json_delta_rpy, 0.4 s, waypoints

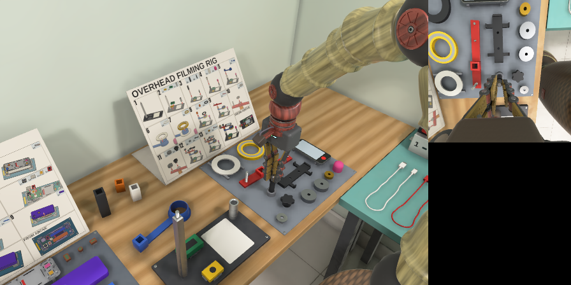R 452 -167 82, 0 0 -100, -100 -1 0, 12. Base. Camera 32 440 795, 57 -52 -64, -67 -74 0

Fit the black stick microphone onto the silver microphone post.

{"arm": {"position": {"x": 2.8, "y": 38.8, "z": 49.7}, "grip": 0.00}, "base": {"forward": -0.2, "left": 0.0, "turn_left": 0.0}}
